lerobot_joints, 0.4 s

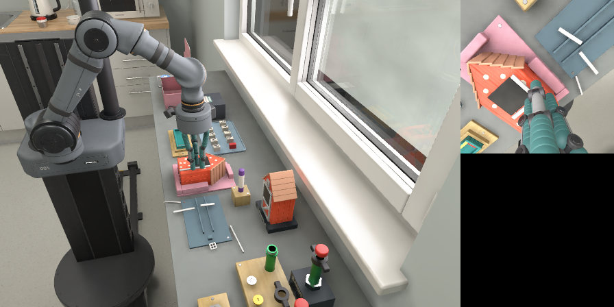R joints -21 -68 26 102 -17 61 -18, 212 421 921, 0 1 -100, 100 1 0, 18. Torso joints 709. Camera 1037 318 1557, -79 20 -58, 24 97 1
{"j1.pos": -20.7, "j2.pos": -68.4, "j3.pos": 25.7, "j4.pos": 101.5, "j5.pos": -16.5, "j6.pos": 61.3, "j7.pos": -17.7, "grip.pos": 14, "t1.pos": 708.8}

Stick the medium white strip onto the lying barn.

{"j1.pos": -13.1, "j2.pos": -66.7, "j3.pos": 26.0, "j4.pos": 106.2, "j5.pos": -15.1, "j6.pos": 56.2, "j7.pos": -26.4, "grip.pos": 16, "t1.pos": 708.8}
